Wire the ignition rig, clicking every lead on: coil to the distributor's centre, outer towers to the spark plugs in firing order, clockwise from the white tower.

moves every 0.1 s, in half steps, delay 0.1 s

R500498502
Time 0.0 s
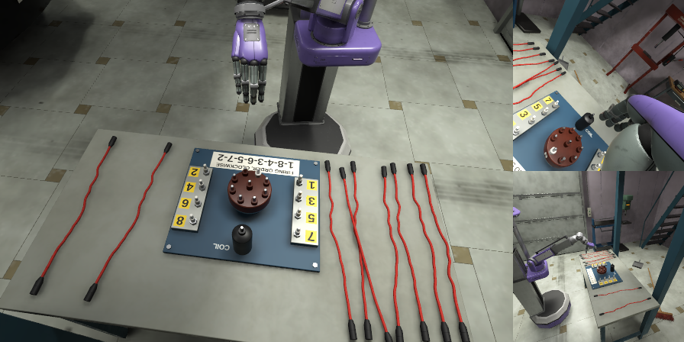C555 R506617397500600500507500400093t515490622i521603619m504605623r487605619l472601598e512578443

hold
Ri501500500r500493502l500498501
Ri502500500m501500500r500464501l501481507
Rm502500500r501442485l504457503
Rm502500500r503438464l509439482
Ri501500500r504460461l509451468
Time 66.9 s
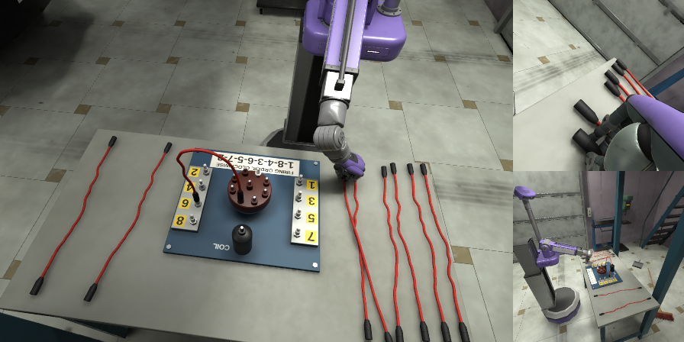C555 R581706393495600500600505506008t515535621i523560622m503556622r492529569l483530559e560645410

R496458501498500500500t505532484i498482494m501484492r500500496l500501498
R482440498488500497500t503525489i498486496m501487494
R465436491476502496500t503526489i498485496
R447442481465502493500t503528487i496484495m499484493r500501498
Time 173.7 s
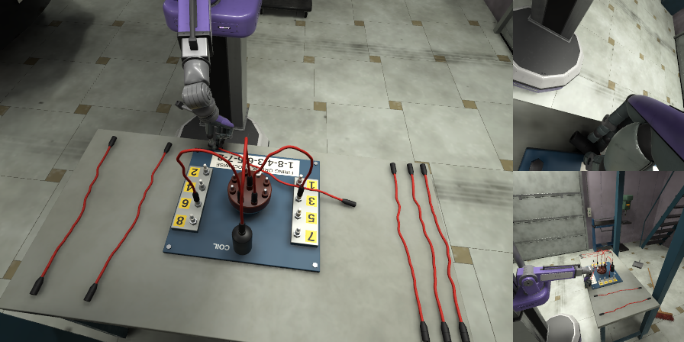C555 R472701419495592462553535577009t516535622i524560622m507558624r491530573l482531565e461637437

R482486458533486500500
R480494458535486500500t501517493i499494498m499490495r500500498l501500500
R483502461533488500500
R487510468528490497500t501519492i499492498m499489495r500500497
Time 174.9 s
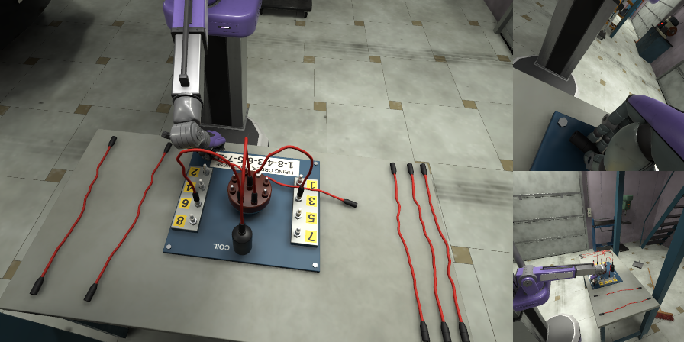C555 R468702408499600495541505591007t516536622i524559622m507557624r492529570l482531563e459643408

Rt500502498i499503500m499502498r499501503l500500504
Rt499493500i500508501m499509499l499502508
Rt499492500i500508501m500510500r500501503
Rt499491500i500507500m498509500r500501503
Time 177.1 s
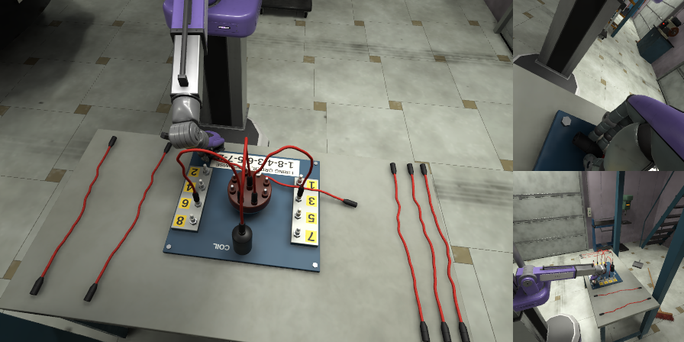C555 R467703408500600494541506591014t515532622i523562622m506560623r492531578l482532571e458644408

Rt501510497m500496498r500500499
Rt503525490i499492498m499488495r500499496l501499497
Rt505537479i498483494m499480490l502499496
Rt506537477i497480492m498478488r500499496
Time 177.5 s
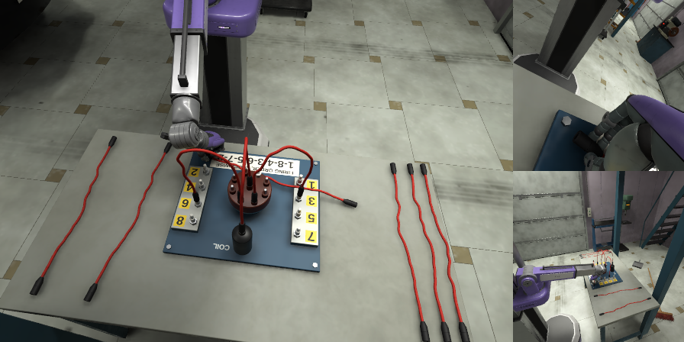C555 R467703408500600494541506591010t516536621i523562622m506560622r492531577l482532569e458644408

Rt506537477i497481493m500479489r500499496l502500496
Rr500499496l502499496
Rt505537477i497480493m499479489r500499496
Rm499478488r500499496l501499496
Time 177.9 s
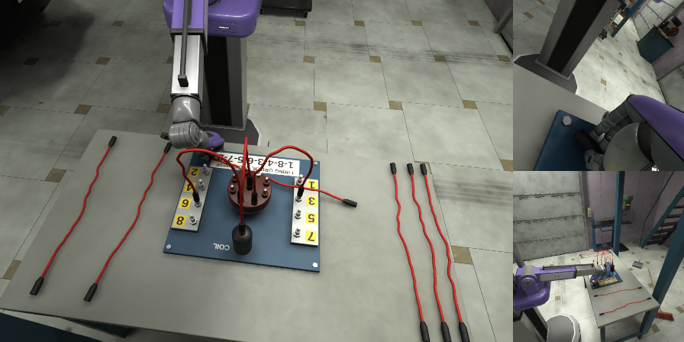C555 R467703408500600494541506591008t517537621i524562622m505559622r492530572l483531564e458644408

hold
Rt505538476i494479493r500499496l500500497
Rr500499496l500500498
hold
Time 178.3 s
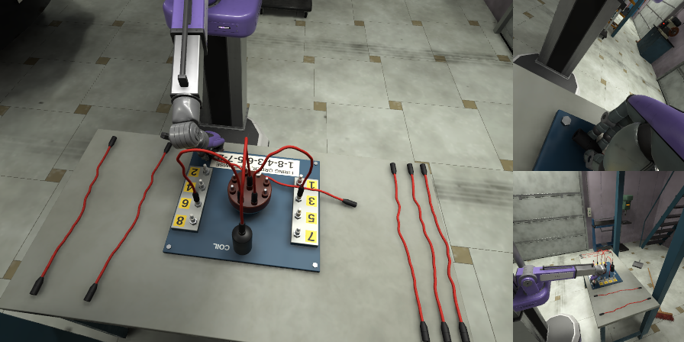C555 R467703408500600494541506591008t517537621i525561622m507559622r492529569l483530561e458644408

Rt504539476i498477492m498478488r500500496l501501498
hold
hold
Rr499500497
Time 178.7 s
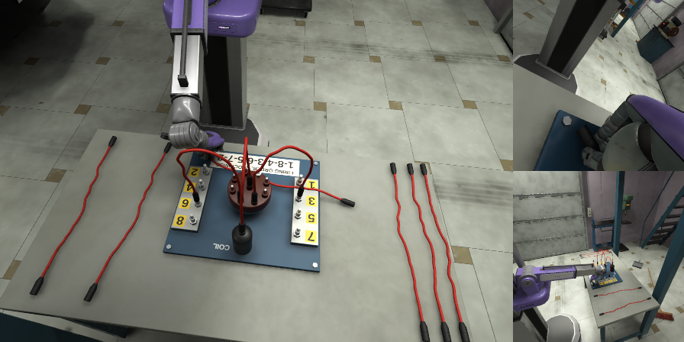C555 R467703408500600494541506591004t523538621i516562622m505554621r492528565l483531557e458644408

hold
hold
Rt499534479m500484491
R500498502t498517493i503489498m500493497r500500499l501500500
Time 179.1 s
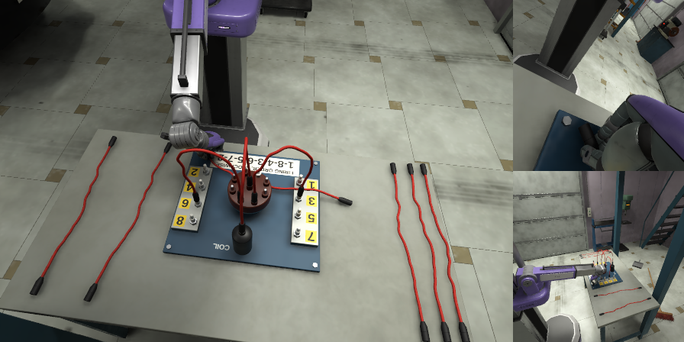C555 R467703408500600494541506591004t524539621i516562622m505553621r492528565l483531557e458644408

R500496502t499500500i500501500m500501500r500500501l500500501
R500494502t499500500r500500501l500500501
Rt500500499i499501500m500501499r500501500l500500501
Ri499501500m500500499r500500499l501500500
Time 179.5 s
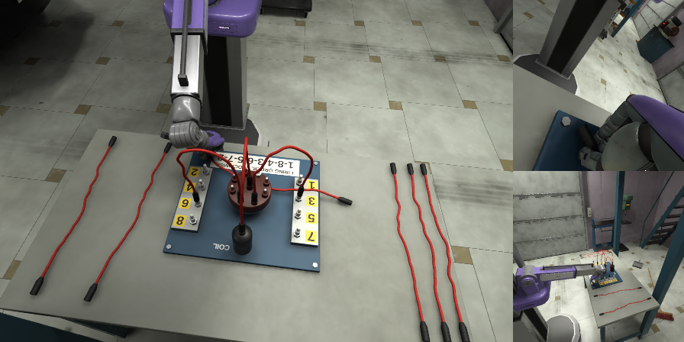C555 R467702408500600493541506591009t524536622i516563622m505556622r492528566l483531557e458644409

Rt498498500i500502500m500503500r500500501l500500502
Rt496494500i501506500m501508501r500500503
Rt493489500i504508500m501513501r499501505l500500505
Rt493491500i505506500r499501505l500500507
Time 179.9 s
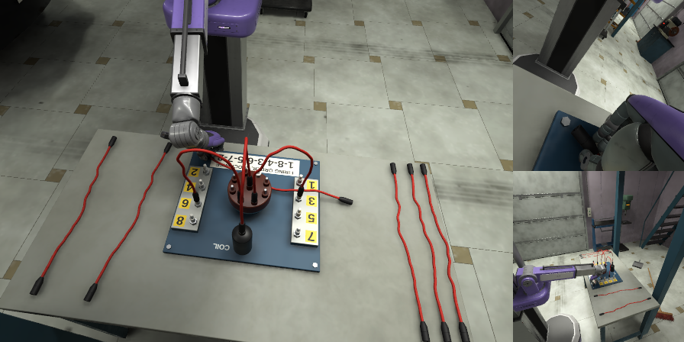C555 R467702408500600493541506591017t521532621i517568623m505561622r492529567l483531559e458643409

Rt495496501i504502500m501506501l500501508
Ri503499500r500501503
Ri503498500r500501503l500502504
R500498500i502497500m500499500r500501503l500502504
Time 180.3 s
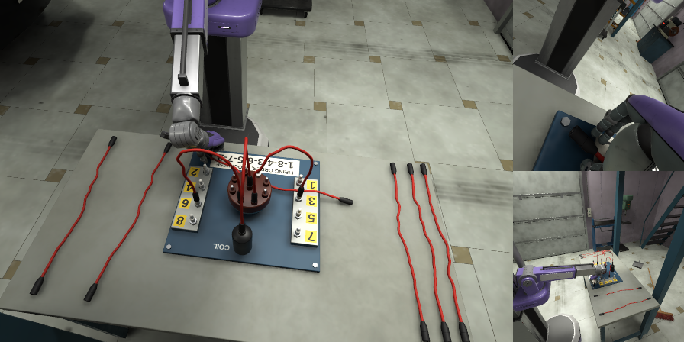C555 R467702408500600493541506591029t516526622i522571623m506569623r492530574l482531566e458643409

Ri501498500r500501503l500501502
Rr500501502l500501502
hold
Rr500500501
R495500505500506500500l500500501
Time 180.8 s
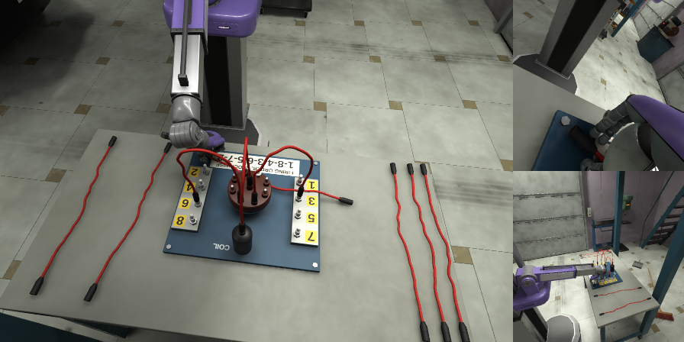C555 R467702408500600493541506591027t516526622i523569623m506568623r492532578l482533569e458643408

R488500507502516500500
R486502507502516500500l500500501
R492504506500508500500
R497504503
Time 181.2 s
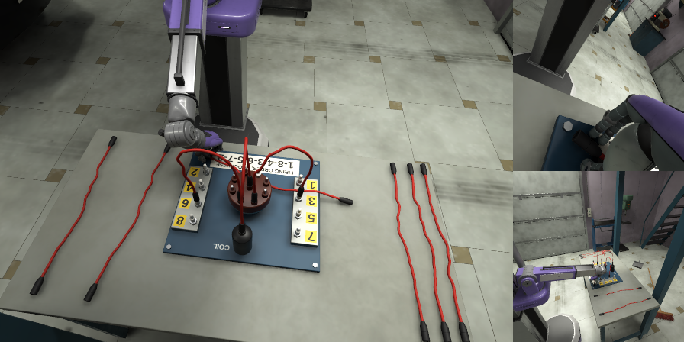C555 R466703409499600495549505587027t515526622i523568623m506568623r492531578l482533570e455644409

hold
Rm500502501
Ri501501500
Rm501502501
Rt500505499i501497500m500498500
Rt500506499i500496500m500496500
Ri500495500
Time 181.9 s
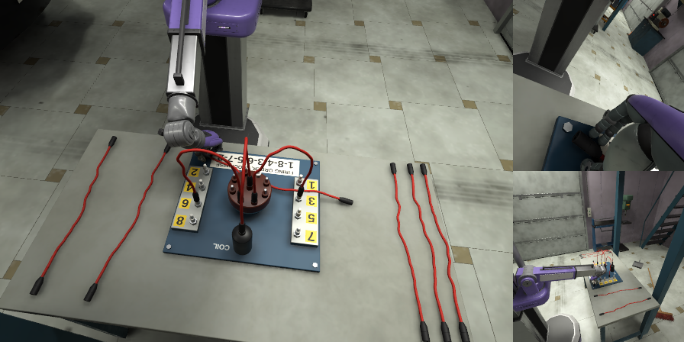C555 R466703409499600495549505587026t515527622i524568623m506567623r492531578l482533570e455644410

Rt499504500i500494499m500496500
Rt499503500i500494499m500496500
Rt500503500i500494499m500496500
Rt500504501i500498500
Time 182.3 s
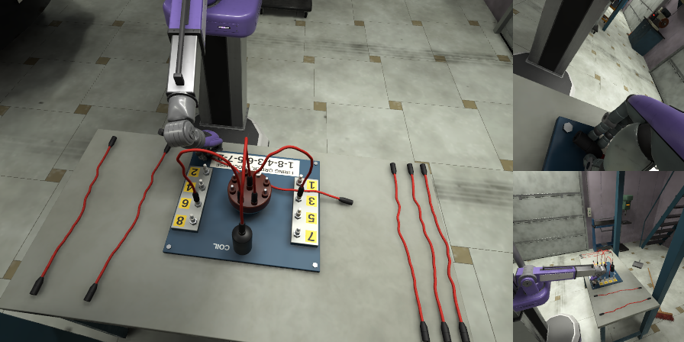C555 R466703409499600495549505587015t515533622i524562623m506563622r492531578l482533570e455644410

Rt500499500i499503500m500496500
hold
Rt501512495i498492498m500495498r500500498l501499499
Rt503527488i498484496m500490495r500499496l501499497
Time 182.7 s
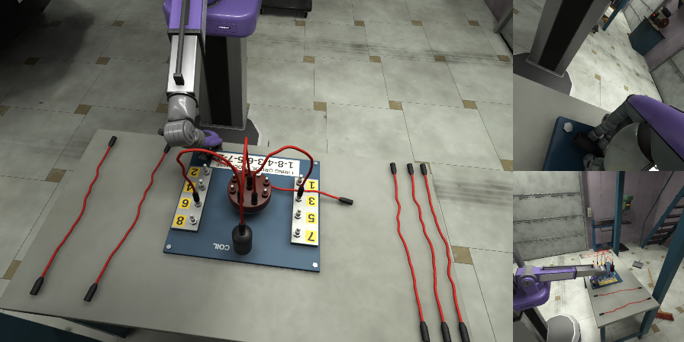C555 R466703409499600494549505587014t515532622i523563623m506559623r492531578l482533570e455644410

Rt505535481i497480493m499485492l502499496
Rt505533482i497482494r500499496l502499496
Rr500499496l502500496
Ri498481494r500499496l501499496
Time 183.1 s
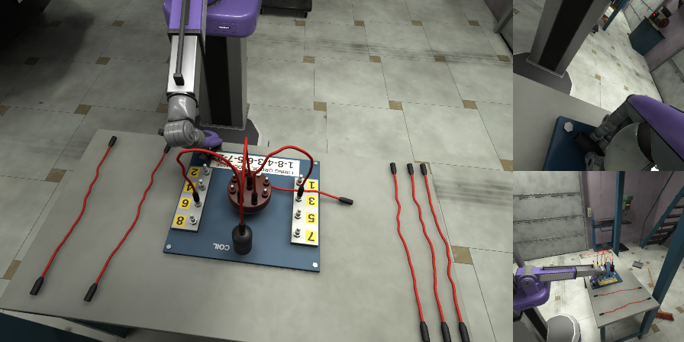C555 R465703409499600494549505587009t515536621i523560622m506559622r492530575l483531566e455644410

Rt505533482m500485492r500499496l501499496
Rm500484492r500499496l500499496
Rt506534482i496481493r500499496
Rt506536481m496483492r500499496l500500498
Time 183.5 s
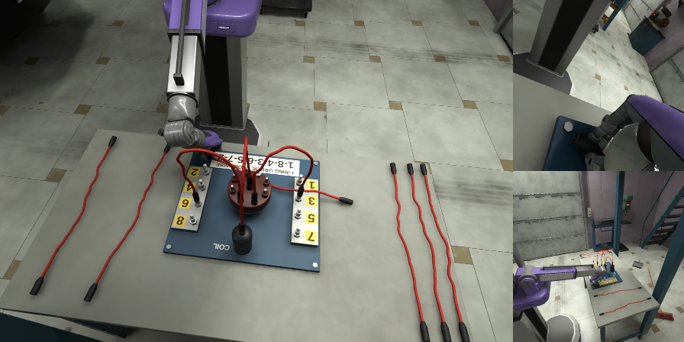C555 R466703409499600494549505587008t514535622i524557622m510558622r492529570l484530560e455644410

Ri496482493r500499496l501501498
R498502501
Ri499481493r500500497l500501499
hold
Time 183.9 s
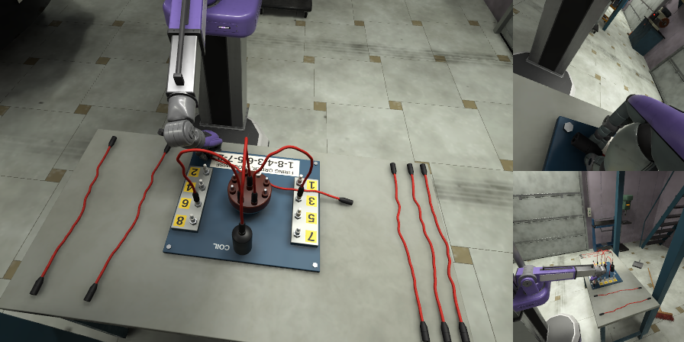C555 R465703409499600494549505587009t514534622i521558622m509558622r492528567l484531558e455644410

hold
Rt506538480m495482492r500501497
hold
Rt507539480i494483493m495481492r500500498
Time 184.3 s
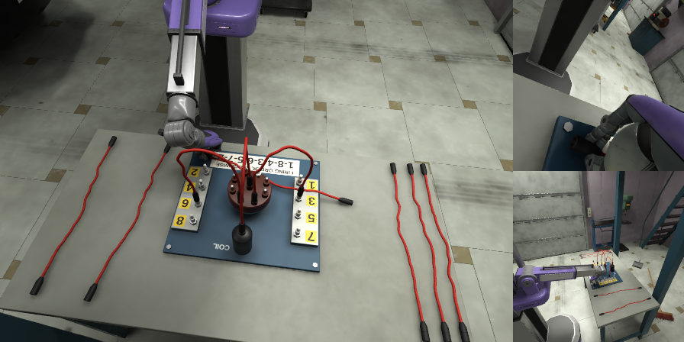C555 R466703409499600494549505587008t514534622i526555621m510558622r492529565l483531557e455644410

Rt506534484i494487495m495485493r500500501l500500502
R498502501t503516493i496497499m496496497r500499505l501499505
R500500500t503498499i496509502m500508500r499502510l500501511
R500496500t503493499i500512501m500511500r499501508l499501511
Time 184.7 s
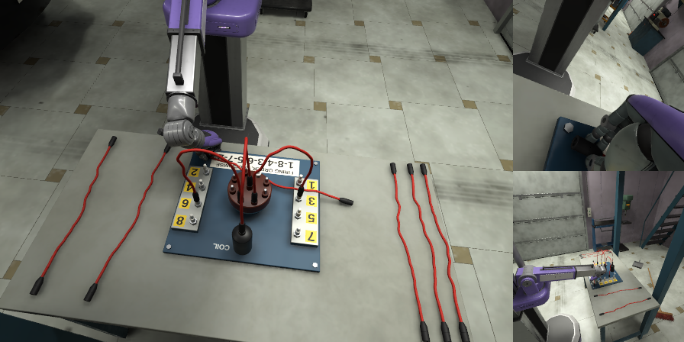C555 R465703409499600494549505587009t512534623i525557622m506558623r492529566l483531558e454644410

R500492500t502491500i500511501m500510500r499501505
R500492502i499508500r500501503l500501505
Rt500497500i499502500m500501500r500501502
Rr500501502
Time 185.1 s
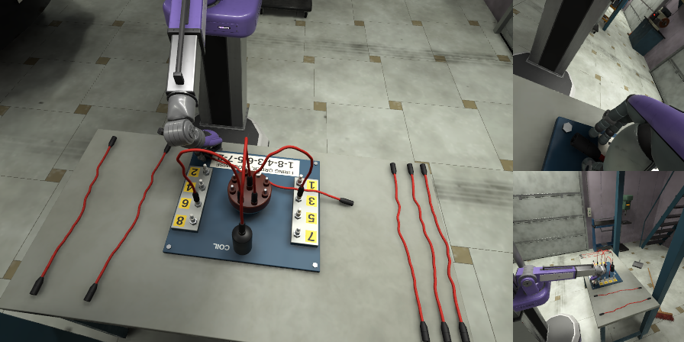C555 R465702409499600494549506587029t515526622i524570623m506570623r492530576l482532569e455643410

Rt500501500
Ri500499500
hold
R498496500498496500500
R499496496499490498500
R501500496499488498500
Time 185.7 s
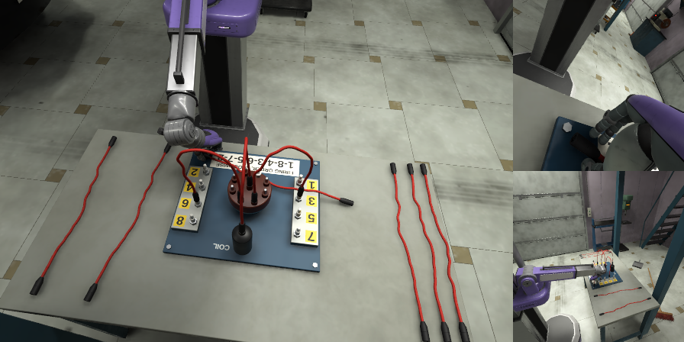C555 R466701409500600494546506589027t515527622i523569623m506569623r492531578l482532570e455643409

R500504498
R500506502
R498506501
R498506501
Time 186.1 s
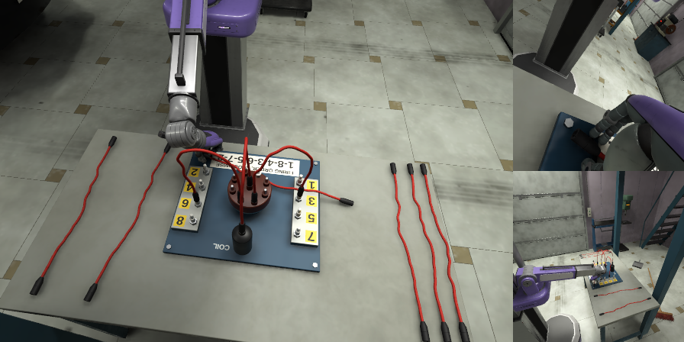C555 R466702408500600493543506590027t515527622i523568623m506569623r492531578l482532570e456644409

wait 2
Ri501500500
Rt500503500i500496500m500497500
Rt500504500i500495500m500496500
Rt500504500i500495500m500496500
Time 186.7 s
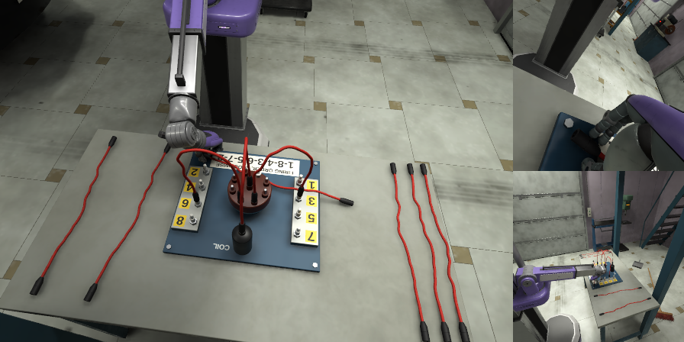C555 R466703408501600494543505590024t515528622i523568623m506567623r492531578l482532570e456644409

Rt500504500i500493499m500496500
Rt500504500i500492498m500496500
Rm500496500
Rt500504500i500496499m500496500
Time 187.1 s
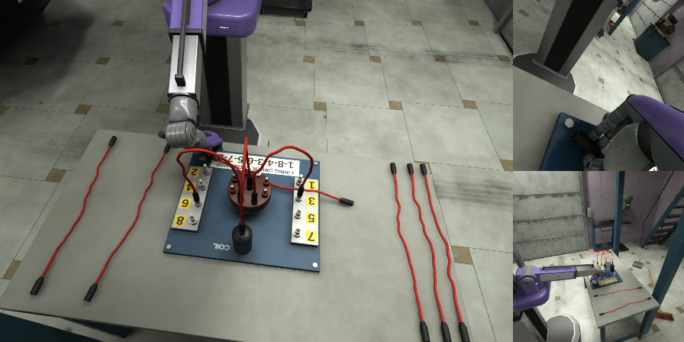C555 R466703408501600494543505590014t515532622i524561622m506562622r492531578l482532570e456644409

Rt500499500i500504501m500496501
Ri500505501m500496501
Rt500503499i500502500m501500500
Rt501516495i499494499m500495497r500500497l500500499
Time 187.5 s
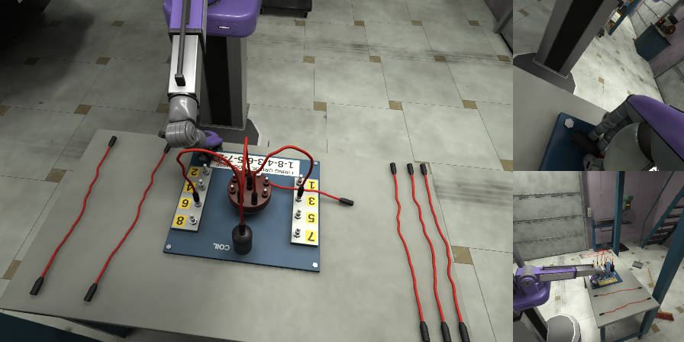C555 R466703408501600494543506590014t515532622i524564623m506558623r492531578l482532570e456644409

Rt503527489i498487497m499490494r500499496l501499496
Rt504529485i497483494m499485491r500499496
Rt504528485i498483495m499484492r500499496l502500496
Ri498483495r500499496l502500496
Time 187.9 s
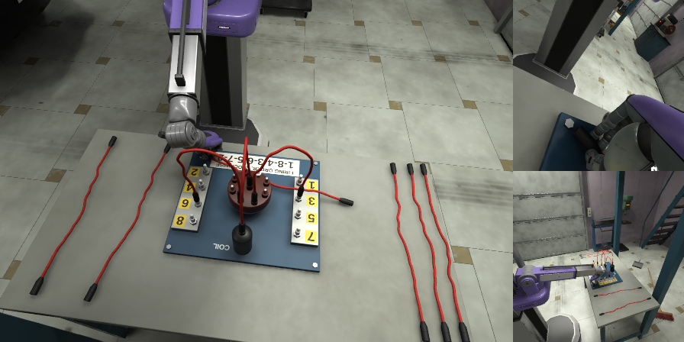C555 R466703408500600494543505590008t516538621i523563623m508559622r492530574l483531566e456644409

Rm497485493r500499496l501500496
Rt503528485i497483495m497484492r500499496l501499496
Rr500499496l500499496
Ri497482495r500499496l500500496
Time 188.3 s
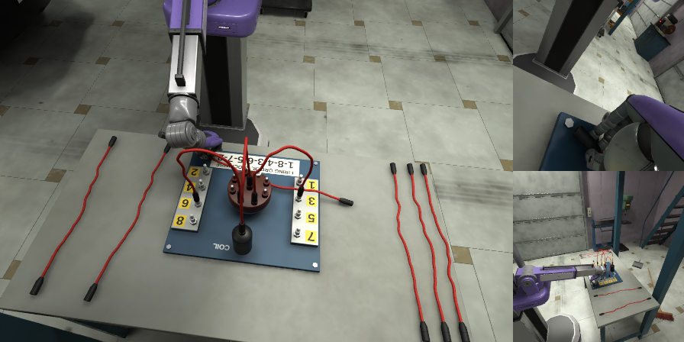C555 R466703408500600494543505590007t515538621i523563623m505559622r492529570l484530561e456644409

Rm500484492r500499496
Rr500500496
R500486502
R500464502
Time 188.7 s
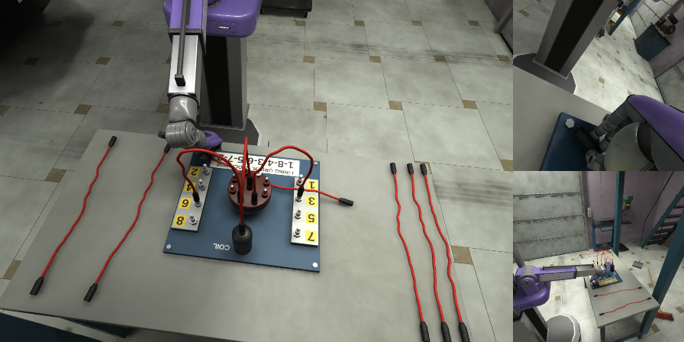C555 R466702408500600494543506590007t515538621i523562623m504558622r492528566l483531558e456643409

R504440517499500496500t504525488i499485496m501486494r500500497l501500499
R511426538498500491500t503521491i499487497m501488496
R521426563497498487500t503522490m501488495
R531432582496496483500t504526487i497485496m500485493
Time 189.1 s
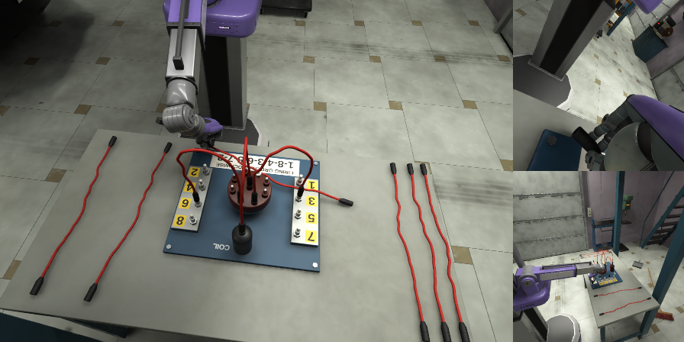C555 R468688415506600492543505590008t515537622i524561623m505558623r492528564l483531556e456631417

R537436592497496479500t505530485i497484495m500484492l500500501
R537438594496496476500t505532483i497482494m499483491
R539432576493496469500
R542424547490496458500
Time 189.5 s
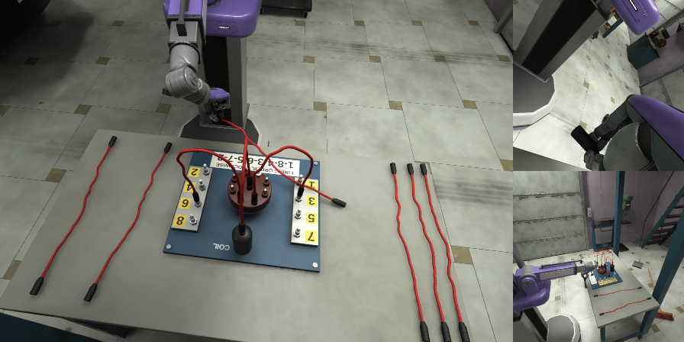C555 R476676432520597489541502591007t517537622i523561623m510557623r492528564l483531556e456623433

R541424518487494452500
R536430497485494451500
R529438474483496451500
R522446454481498450500
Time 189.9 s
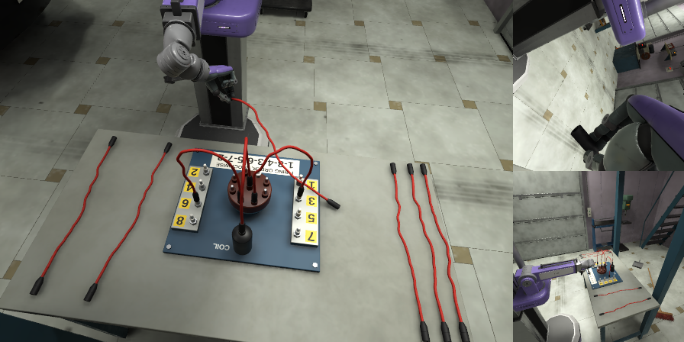C555 R486660435551584481538498593007t517536622i523561623m510557623r492528564l483531556e453615442

R514462435480498450500
R505478423480498450500
R497496413478498449500
R489512411477498453500
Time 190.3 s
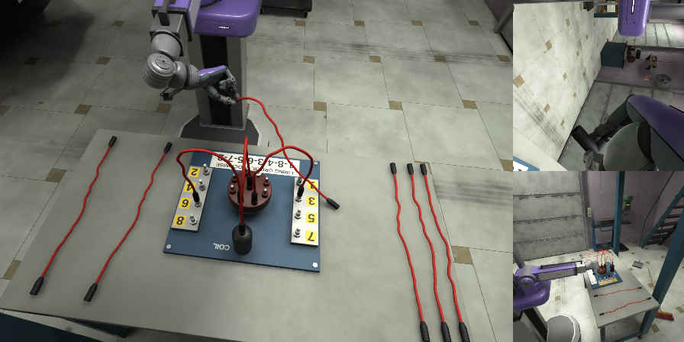C555 R490652420578557473535497594007t517536622i523561623m509557623r492528564l483531556e445617434

R484528405476500455500
R479540400474504456500
R482544397478512464500
R491542395484520471500
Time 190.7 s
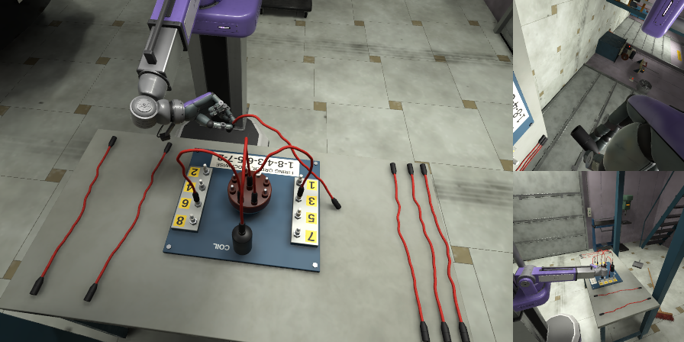C555 R487658399591523465536502593007t517536622i523561623m509557623r492528564l483531556e436633417

R499532395491522479500
R505524396495522486500
R509518405498518491500
R510514418500514494500
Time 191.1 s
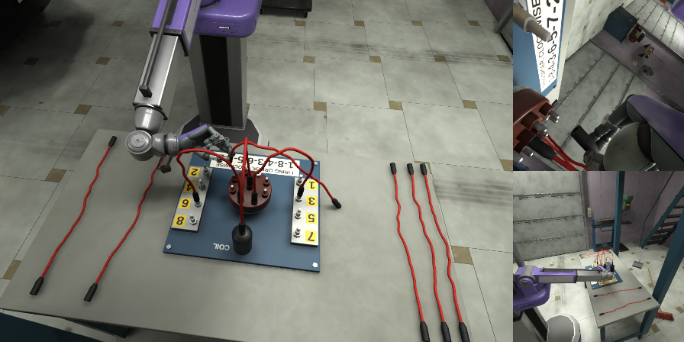C555 R488664376587508451549501587007t517536622i523561623m509557623r492528564l483531556e433648402

R509516438
R512522462500504500500
R508518483500504500500t502528487i498486496m496486493
R503508497t501524489i499488496m496488494
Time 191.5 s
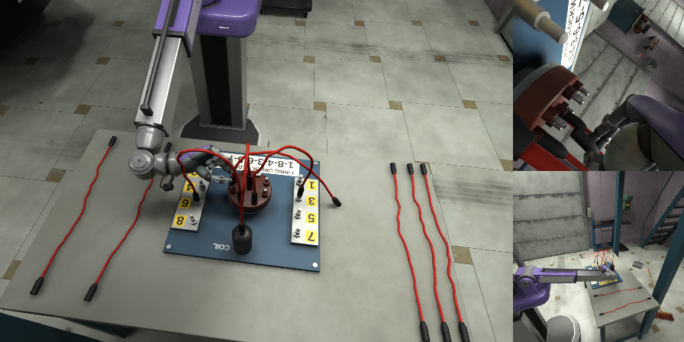C555 R490668364585506447553500585007t517536622i523561622m509557623r492528564l483531556e435653391

hold
hold
hold
hold
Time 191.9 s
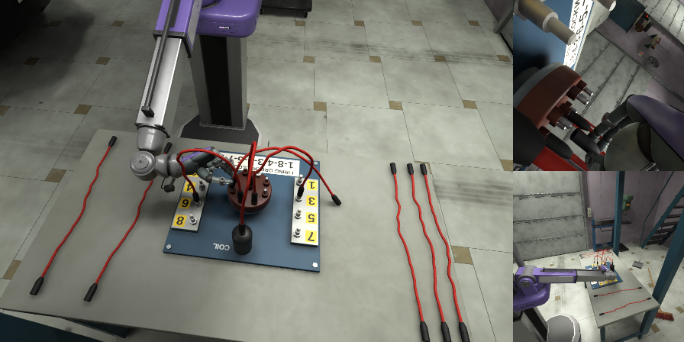C555 R490669363584506446554500584008t514536622i524560622m507558623r492528564l483531556e435654391

hold
hold
R500500506
R502504509
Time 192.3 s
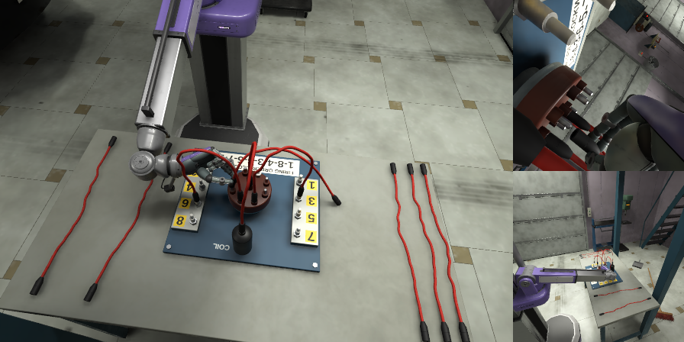C555 R490669364584506446554500584008t514536622i524560622m507558623r492528564l483531556e436655391

R502506507
R499506504
R497508503
R498510501
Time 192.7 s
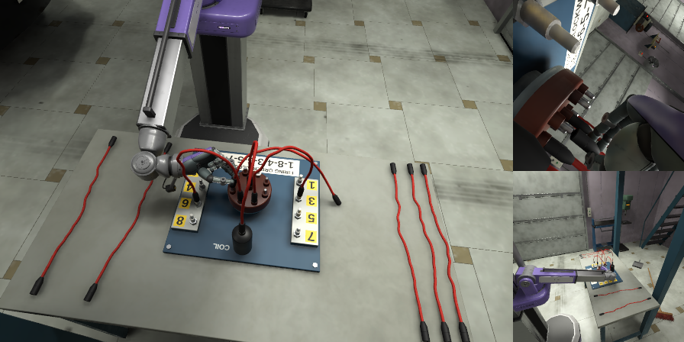C555 R491671364584506446554500584008t514536622i524560622m507558623r492528564l483531556e436656391

R500506502
hold
hold
hold
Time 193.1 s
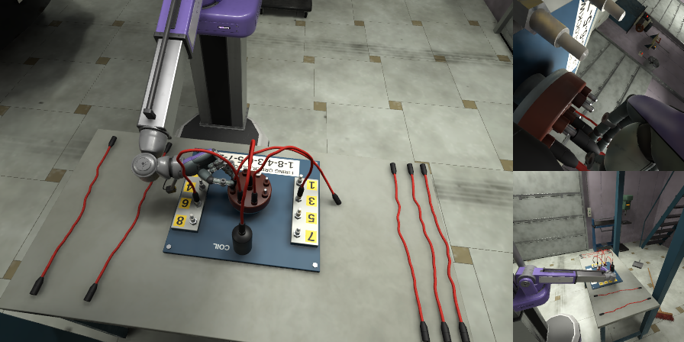C555 R491672364584506446554500584008t514536622i524560622m507558623r492528564l483531556e436657391

hold
R495504503502496490500t505529486i497486496m499484492
R491512502504492483500t507540475i496479492m498477487l501500501
R487518501503494486500t509547466i495474489m496473483
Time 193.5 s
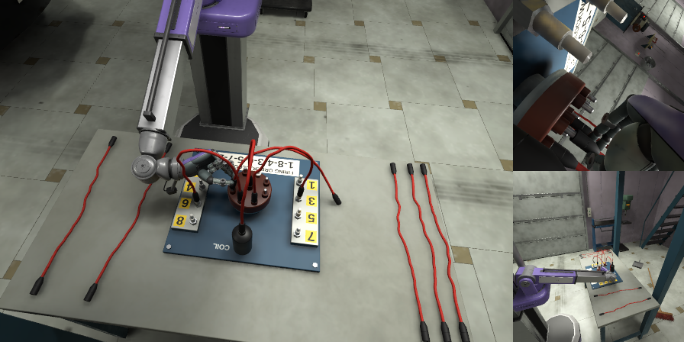C555 R490673365586502449551496586007t514536622i526559622m509558623r492528564l483531556e435661390

R487526501t511551460i493471487m494470481
R492526498t514554453i489469485m496465477
R495524495i493467483
R494526492501492502500i493466483m497465476
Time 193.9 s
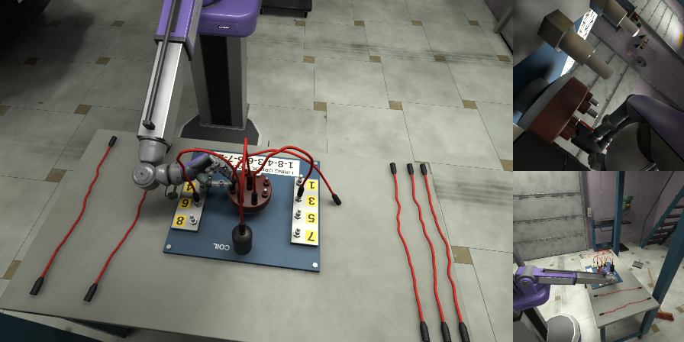C555 R489675365587499450550494586006t510538621i524559622m506559624r492528564l483531556e434665389

R492528492501484502500
R491530494501496502500
R494524499501514504500
R500524502503524505500
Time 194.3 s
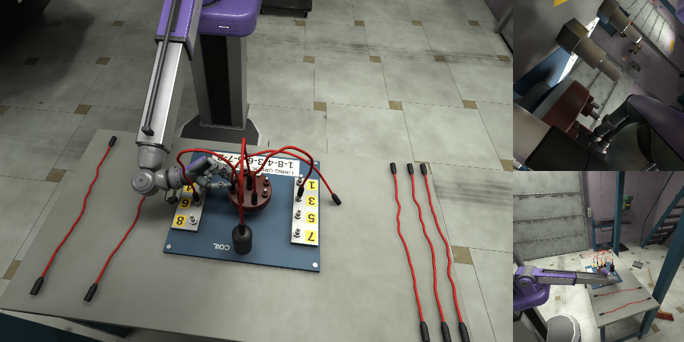C555 R489677365588498453546493588006t510538621i524560622m505559624r492528564l483531556e433667385

R502524500503522505500
R499524498501506504500
R496522493501490504500
R496522491501488504500t518555453m497465476
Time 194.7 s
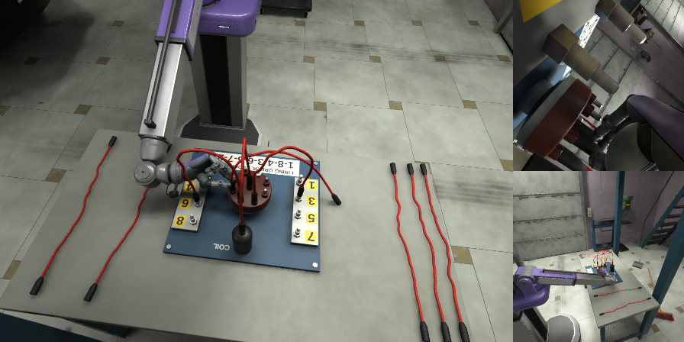C555 R489677365584498446553493584006t509537621i524559622m505558624r492528564l483531556e434667392

R496522493
hold
hold
R499514496t516551459i494469486m498468479r500501500l500500502
